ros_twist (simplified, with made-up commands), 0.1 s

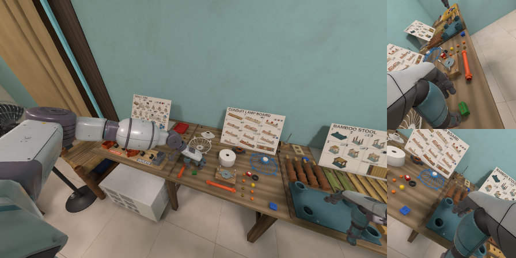R 494 -430 990, -7 -1 -100, 100 0 -7, 119, tips 21 -14 152, 30 130 154, 6 130 154. L 609 196 880, 8 3 -100, -31 95 0, 45, tips 21 -25 153, 34 -90 155, 9 -91 154. Base. Camera 126 29 1552, 76 27 -60, 34 -94 0

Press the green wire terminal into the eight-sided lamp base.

right_twist: {linear: {x: 0.000, y: 0.000, z: 0.000}, angular: {x: 0.00, y: 0.00, z: 0.00}}
right_gripper: {position: 0.119}
right_thumb: {thumb_x: 0.000, thumb_y: 0.000, thumb_z: 0.000}
right_index: {index_x: 0.000, index_y: 0.000, index_z: 0.000}
right_middle: {middle_x: 0.000, middle_y: 0.000, middle_z: 0.000}
left_twist: {linear: {x: 0.000, y: 0.007, z: -0.042}, angular: {x: -0.04, y: 0.17, z: -0.01}}
left_gripper: {position: 0.046}
left_thumb: {thumb_x: 0.000, thumb_y: 0.000, thumb_z: 0.000}
left_index: {index_x: 0.000, index_y: 0.000, index_z: 0.000}
left_middle: {middle_x: 0.000, middle_y: 0.000, middle_z: 0.000}
cmd_vel: {linear: {x: 0.000, y: 0.000}, angular: {z: 0.00}}
